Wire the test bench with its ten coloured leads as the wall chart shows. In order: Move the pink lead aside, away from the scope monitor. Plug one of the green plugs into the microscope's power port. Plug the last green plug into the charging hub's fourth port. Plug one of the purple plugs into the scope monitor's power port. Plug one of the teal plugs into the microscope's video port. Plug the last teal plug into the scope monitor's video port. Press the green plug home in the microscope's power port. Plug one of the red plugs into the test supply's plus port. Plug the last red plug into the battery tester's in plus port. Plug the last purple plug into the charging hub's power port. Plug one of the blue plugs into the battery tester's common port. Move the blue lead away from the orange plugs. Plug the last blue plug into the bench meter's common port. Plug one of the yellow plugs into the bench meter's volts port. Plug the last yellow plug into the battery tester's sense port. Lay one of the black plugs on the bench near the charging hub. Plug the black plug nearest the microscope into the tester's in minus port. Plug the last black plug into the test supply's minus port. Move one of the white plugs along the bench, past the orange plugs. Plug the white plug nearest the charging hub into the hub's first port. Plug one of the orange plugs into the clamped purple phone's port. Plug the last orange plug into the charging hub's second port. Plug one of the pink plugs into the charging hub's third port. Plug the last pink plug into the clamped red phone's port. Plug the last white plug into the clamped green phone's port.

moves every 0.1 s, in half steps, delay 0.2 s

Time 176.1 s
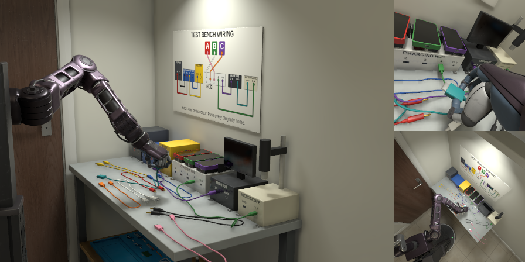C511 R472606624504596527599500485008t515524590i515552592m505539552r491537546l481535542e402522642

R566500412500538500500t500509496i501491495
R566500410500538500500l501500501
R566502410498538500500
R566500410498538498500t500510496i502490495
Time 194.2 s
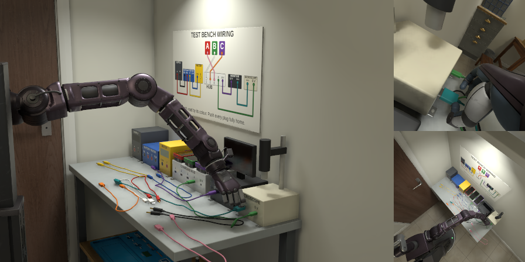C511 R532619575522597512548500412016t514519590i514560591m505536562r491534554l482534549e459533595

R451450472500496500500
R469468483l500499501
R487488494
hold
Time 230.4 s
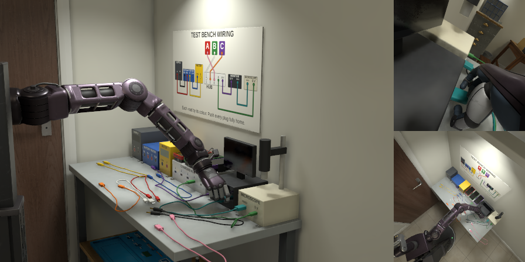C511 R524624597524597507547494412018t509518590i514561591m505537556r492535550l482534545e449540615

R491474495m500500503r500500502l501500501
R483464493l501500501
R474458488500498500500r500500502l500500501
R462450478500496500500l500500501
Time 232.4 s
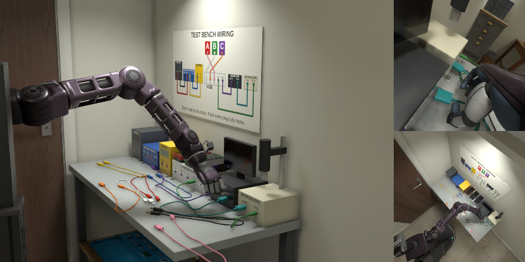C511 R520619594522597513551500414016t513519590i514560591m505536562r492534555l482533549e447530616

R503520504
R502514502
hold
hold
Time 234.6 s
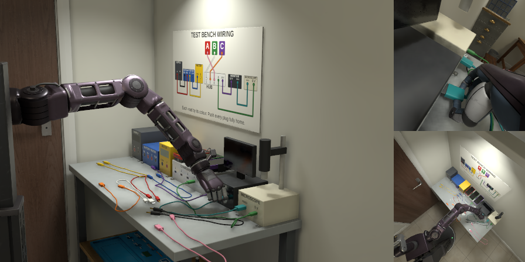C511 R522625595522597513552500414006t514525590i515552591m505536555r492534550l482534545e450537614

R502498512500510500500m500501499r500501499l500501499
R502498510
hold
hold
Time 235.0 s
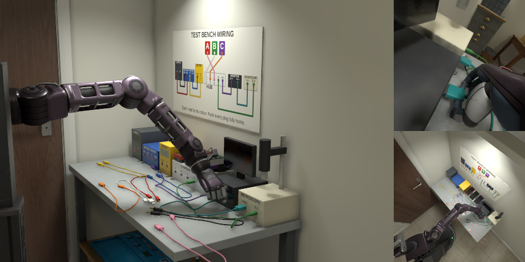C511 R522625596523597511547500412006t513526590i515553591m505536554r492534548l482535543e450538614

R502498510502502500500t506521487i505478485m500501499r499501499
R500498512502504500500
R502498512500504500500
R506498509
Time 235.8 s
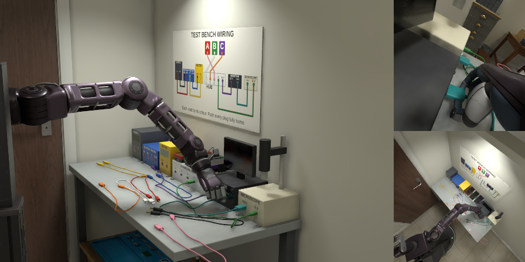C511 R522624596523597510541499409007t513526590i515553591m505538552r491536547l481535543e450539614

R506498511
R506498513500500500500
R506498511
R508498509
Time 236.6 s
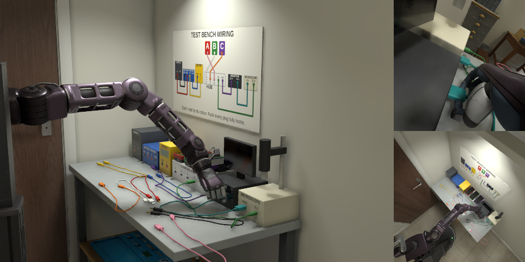C511 R522625596523597510540500408006t512526589i515553591m505538552r491536547l481535543e450539614

hold
R506498513
R506498509
R505498507
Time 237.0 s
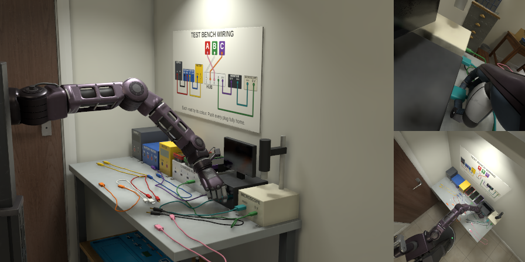C511 R523625597523597510540500409006t512526589i515553591m505538552r491536547l481535543e450540614

R507500507
hold
R506498509
Rt507522487r500501500
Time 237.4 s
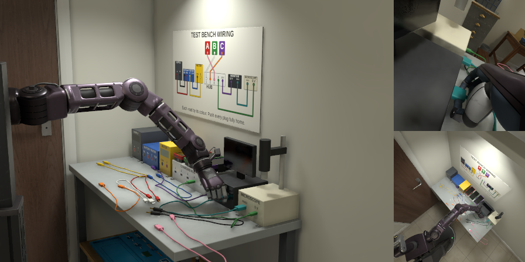C511 R523625597524597510540500408006t512526589i515553591m505538552r491536547l481535543e450540613

hold
hold
R503500504500490500500
R500500500500484500500t506517492i504483490
R498498500t501506498i501493498
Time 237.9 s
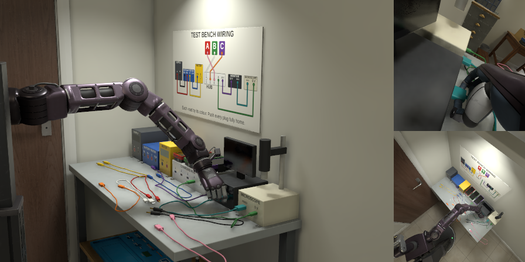C511 R523624597524597510540500408006t512526589i515553591m505538552r491536547l481536543e450540614

Rt498499500i500501500
R500498502500498500500t498497500i500503500
Rt499496500i500504500
Rt500494501i499505500m500499504r500498502l501498502
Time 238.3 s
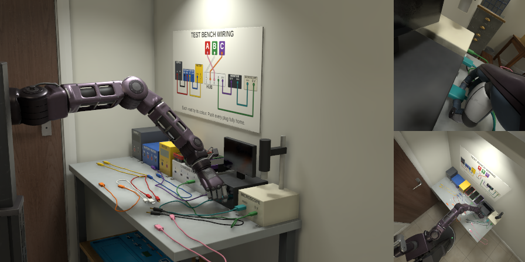C511 R522624597523597511546500411008t513525590i515554592m505538552r491536547l481536543e450538614

Rt501496500m500498506r500499502l501497503
Rm500499507r500498505l500499503
Rt501500500m500500505l500499502
R495488497m500500504l500500502
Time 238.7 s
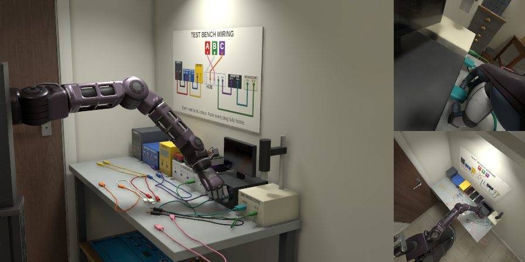C511 R523625597523597512547499412015t512520591i514559592m505537554r491535548l482534544e450538614

R491474495r500500502
R483464493l500500501
R476458488500498500500r500500502l500500501
R464450480500496500500l501500501
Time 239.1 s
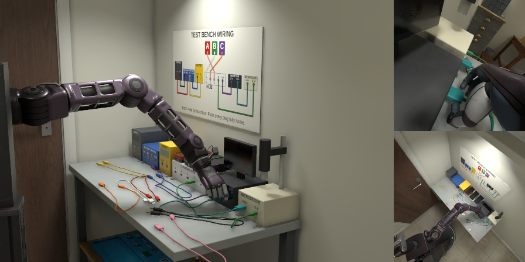C511 R522622597523597512547500412016t513519591i514560592m505536562r491534553l482533547e449536615

R453444471500496500500r500500502l501500501
R448444468498496500500l501500501
R453448471498494500500l500500502
R469468483
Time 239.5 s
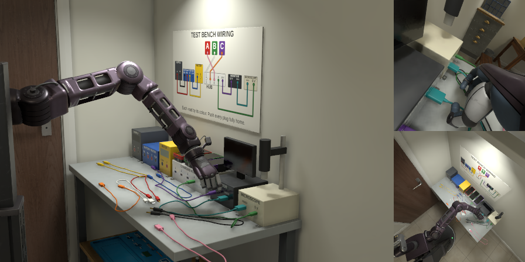C511 R517614594523597512549500413016t513519591i514560592m505536562r491534554l482533548e445525617

hold
hold
hold
hold
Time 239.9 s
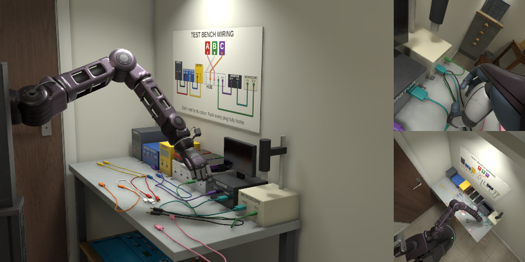C511 R509605589522597513551499414016t513519591i514560592m505536562r491534556l482533550e440517618

R498498498 B499500500
B492498500
B479494500
B465490500
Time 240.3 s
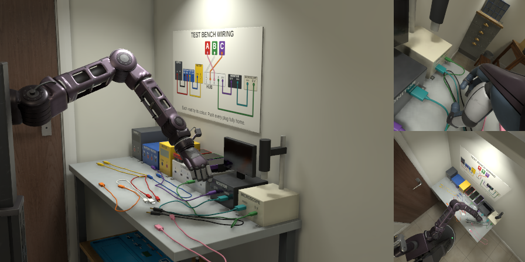C511 R509606589522597512551499414016t513519591i514560592m505536562r491534556l482533550e441517618

B453486500
B447485500
B444484500
B447485500
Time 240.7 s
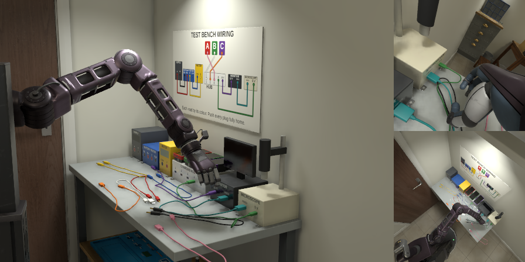C511 R516606577522597512551499414016t513519591i514560592m505536562r491534556l482533550e448517606

B455487501
B467491501
B482495500
hold
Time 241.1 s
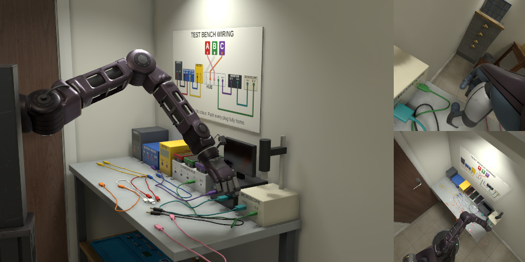C511 R529606557522597513551500414016t513519591i514560592m505536562r491534556l482533550e460517587

hold
hold
hold
hold
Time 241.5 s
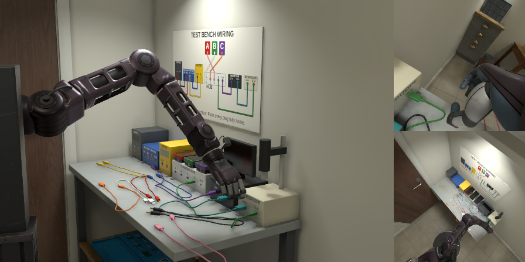C511 R531606553522597512551499414016t513519591i514560592m505536562r491534556l482533550e462517583

hold
hold
hold
R488498500495500507500t501503499i501497499
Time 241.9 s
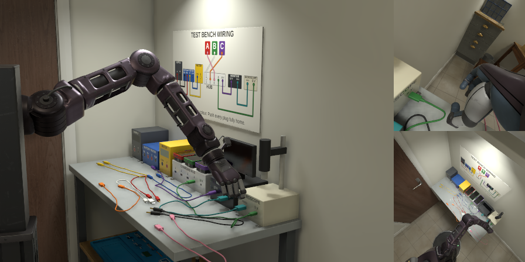C511 R531606553522597512551499414016t513519591i514560592m505536562r491534556l482533550e462517583

R477496498490500516500t502511496i502490496m500500499r500500498l500500498
R471496499489500520500t501504499i501496499m500501500r500500499l501500500
R471496499491500520500t501511496i501490496m500500498r500500498l501500499
R482498501494500513500t500498501i500499501m500500501r500500501l500500501
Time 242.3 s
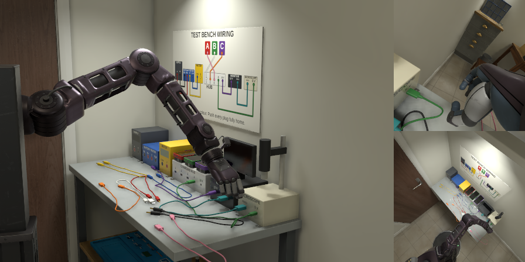C511 R528606553517598509551499414011t514523589i515556590m505536562r491534555l482533550e462516582

Rt500506498i501492498m500500499r500500499l500500499
Rt500494503i499506503m500500502r500500501l500500501
Rr500500501
hold
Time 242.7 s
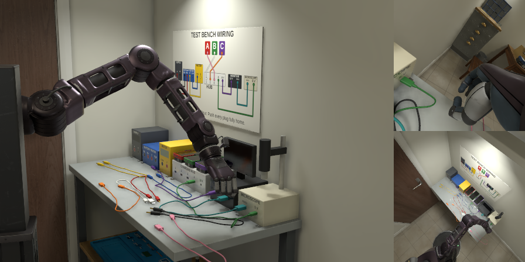C511 R525605553508600504551500414002t515528588i516549589m505536561r491534554l482533549e462513581

R511508506
R536528520
R556546531
R565552536500498500500
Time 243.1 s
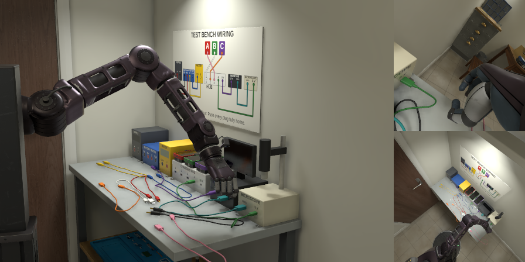C511 R525605553507600504551500414009t515524590i515555591m505536563r491534555l482533550e462514581

R556546533
R543540525
R527534516
R515530508
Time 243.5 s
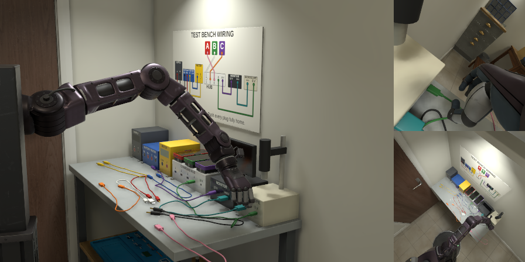C511 R536615560507600504552500415010t515523591i515556591m505536563r491534555l482533550e470528577

R507524505
R505520503
R503514504
hold
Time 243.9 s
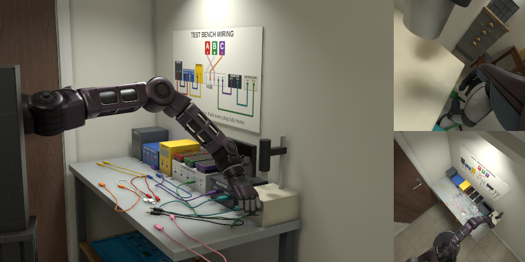C511 R542622563507600504552500415010t515523591i515556591m505536563r491534555l482533550e473536575

hold
hold
Rt499505500i500496501
hold
Rt500504500i501495500
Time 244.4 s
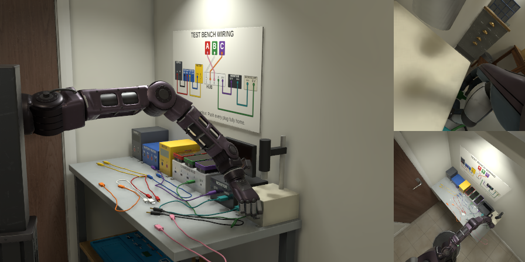C511 R543625564507600504552500415010t515523591i515556591m505536563r491534555l482533550e474538574

Ri501494500
Rt500497500i500494500
Rt501502498i501496497m500500499
Rt502513492i503488491m500500498r500500498l500500498
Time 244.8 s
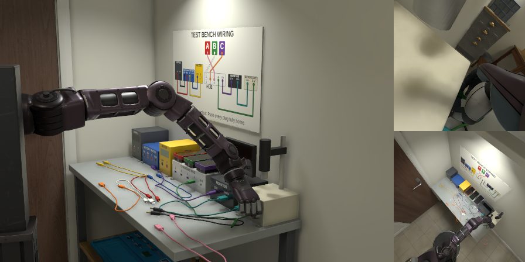C511 R543625564507600504552500415003t514527591i515551592m505536563r491534555l482533550e474538574

Rt503522486i505482485m500500497
Rt503522486i505481486m500500497r500500497l501500498
Rt503523486i505480486m500500497l501501498
Rm500500497r500500498
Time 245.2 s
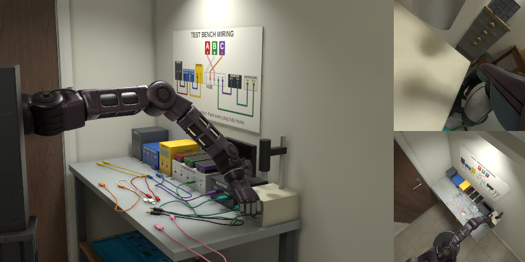C511 R543625564507600504552500415001t515528589i516547590m505536561r492534554l482533549e474538574

Rr500500498l500500498
Ri505479484m500500497r500500498l500500498
hold
Rm500500498r500500498l500500498
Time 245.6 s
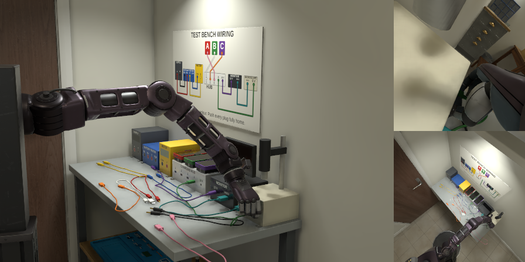C511 R543625564507600504552500415000t514529589i515548591m506536557r492534551l482533546e474538574

R496498499
R495498497m500501498r500501498l500501498
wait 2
R496496499500508500500
R498496500500514500500r500501499l500501500
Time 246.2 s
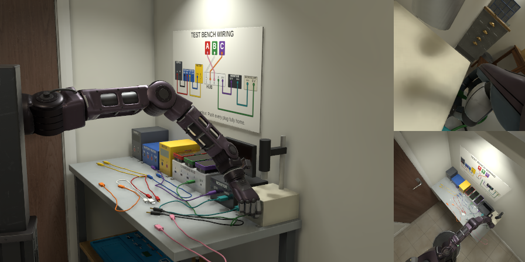C511 R543625564507600504552500415001t514529589i516548591m506537554r492534548l482534543e474538574

R498498502500516500500
R500498502500514498500
hold
R498498500500504500500
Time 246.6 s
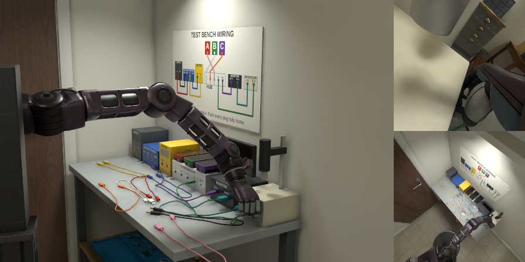C511 R543624564508600504545500411001t514529589i516548591m506537553r492535547l482535543e475539573

hold
hold
R498498502502504500500
R499498504502508500500
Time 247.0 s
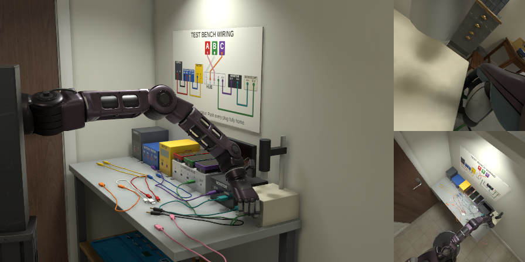C511 R543625564508600503542500409001t513529589i516548591m506537553r492535547l482535543e475541573

R500498502500506500500
R502498502500504500500
hold
R501498504500504498500
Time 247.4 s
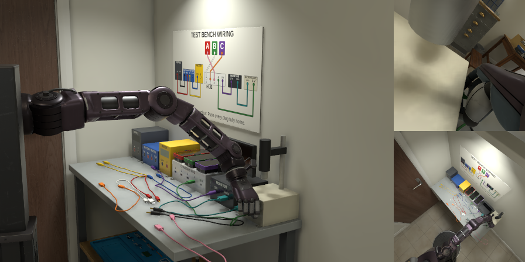C511 R543625564508600503538500408001t512529589i516548591m506537553r492535547l482535543e475542572

R501498504
R503496504500504500500
R501496504
R501498506t508521486r500501500
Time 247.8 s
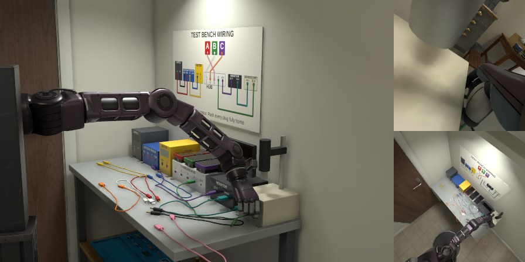C511 R543625564509600503536500407000t511530589i516548591m506537553r492535547l482535543e476543572

R501498506
R503496504
R503496506
hold
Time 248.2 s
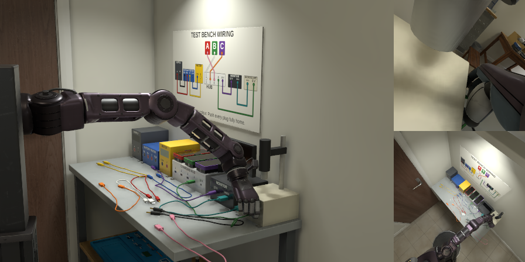C511 R544625564508600503534500406000t511530589i516548591m506537553r492536547l482535543e476544571

hold
R505498505e497512505
Rt509521486
R505496507
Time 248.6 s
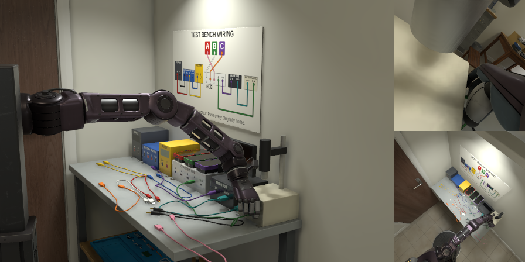C511 R544625564508600503534500406000t511530589i516548591m506537553r492536547l482535543e476544571

R503496508
hold
hold
R500498502500486500500
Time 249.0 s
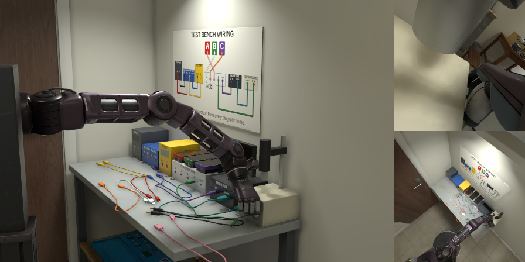C511 R544625564508600503534500406000t511530589i516548591m506537553r492536547l482535543e475545572

R498498498500476500500t508517491i504483489
R498496498500480500500t503506497i501494497
Rt498499500i500501500
Rt498498499i500503499
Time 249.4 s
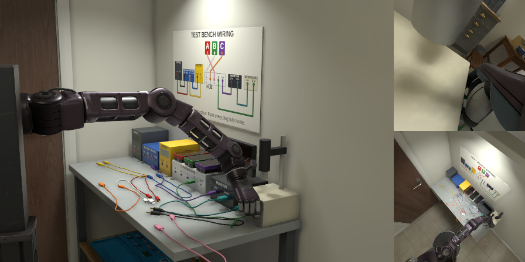C511 R544625564508600504542500409001t512529589i515548591m506537553r492536547l482535543e475542573

Rt499496500i500504499
Rt502494500i499507500m500499504r500498502l500498502
Rt503495501m500500505r500499502l500499502
Rt503499501i499503501m500500505r500498506l501498504
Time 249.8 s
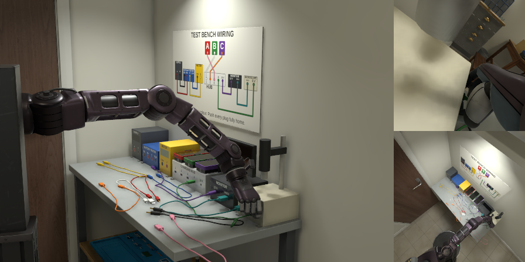C511 R544625564508600504545500411005t510526589i515551591m506537553r492536547l482535543e474541574

R496496499t502501501m500500505l500499502
R493484497m500499504r500500503
R489472496r500500502l500500501
R478462490500498500500m500500502
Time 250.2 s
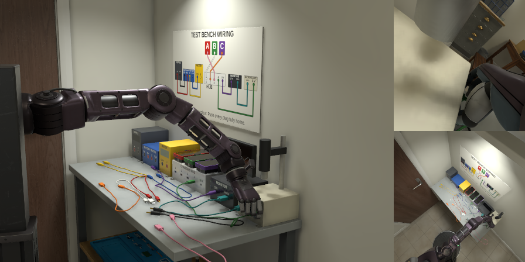C511 R544624564508600504545500411011t513522590i514556592m506537559r492534553l482533547e474541574

R466456481500496500500r500500502l501500501
R448450470498494498500l500500501
R435446462498492498500l500500501
R432444459500492500500l500500501
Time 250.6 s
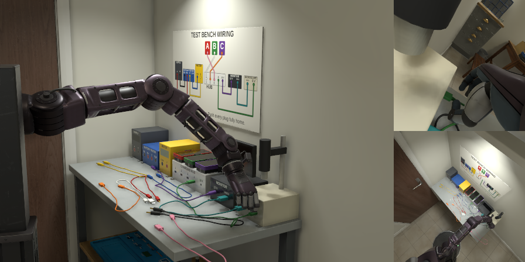C511 R541619562508600504546500411010t514523591i514556592m506536562r492534554l482533547e471532577

R439452462500494502500l501500502
R461470476
R485490492498498500500l500500501
hold
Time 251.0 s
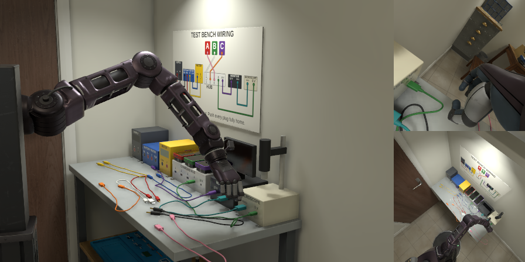C511 R527607554508600505551500414010t514523591i514556592m506536563r492534555l482533549e463516581

hold
hold
R498498498
hold
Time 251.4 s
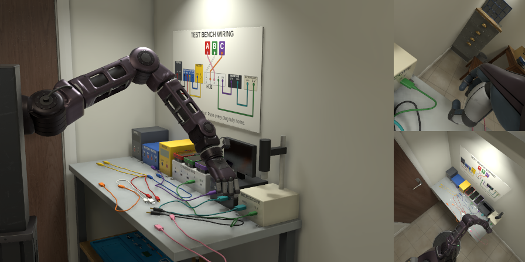C511 R526606553508600504552499415010t514523591i514556592m506536563r492534555l482533550e462515582

Rt501498503i500503504
Rt501489511i498513512
Rt500477513i498525512
Rt500473509i499525506
Rt499478503i501518500
Rt499488500
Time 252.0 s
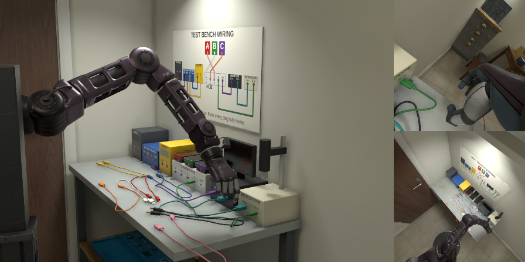C511 R526606553508600504552499415022t515516598i513566602m506536563r492534555l482533550e462515582

Rt498495499
hold
B501500500
B506500500
